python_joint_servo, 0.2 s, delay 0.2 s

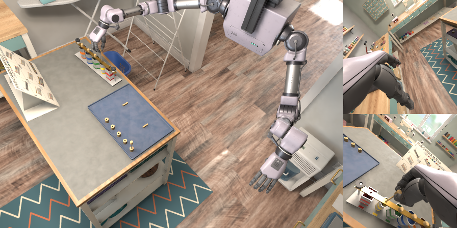R joints 11 65 69 76 -55 -19, 473 -702 207, 3 3 -100, 100 -6 3, 7, tips 15 35 124, 21 58 125, 5 58 125, -12 43 56, -28 40 51. L joints 32 28 98 28 -92 4, 592 425 292, 0 0 -100, -100 0 0, 96, tips 15 12 123, 26 -105 124, 5 -106 125, -16 -106 122, -40 -102 103. Torso joints 784. Base. Camera 1201 313 1292, -49 -30 -82, -62 78 9
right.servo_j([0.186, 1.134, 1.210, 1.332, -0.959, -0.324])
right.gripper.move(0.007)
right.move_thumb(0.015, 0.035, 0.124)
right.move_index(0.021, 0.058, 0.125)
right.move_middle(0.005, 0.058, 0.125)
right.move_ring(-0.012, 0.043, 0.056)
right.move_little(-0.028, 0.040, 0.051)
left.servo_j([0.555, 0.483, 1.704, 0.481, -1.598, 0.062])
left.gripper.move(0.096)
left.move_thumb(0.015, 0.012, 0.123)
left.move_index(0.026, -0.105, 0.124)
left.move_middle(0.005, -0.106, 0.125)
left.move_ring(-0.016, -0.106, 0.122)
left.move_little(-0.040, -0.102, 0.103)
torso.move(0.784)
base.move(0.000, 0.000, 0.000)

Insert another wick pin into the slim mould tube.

right.servo_j([0.191, 1.116, 1.193, 1.324, -0.954, -0.341])
right.gripper.move(0.000)
right.move_thumb(0.016, 0.051, 0.119)
right.move_index(0.020, 0.050, 0.123)
right.move_middle(0.005, 0.049, 0.121)
right.move_ring(-0.012, 0.042, 0.056)
right.move_little(-0.028, 0.041, 0.051)
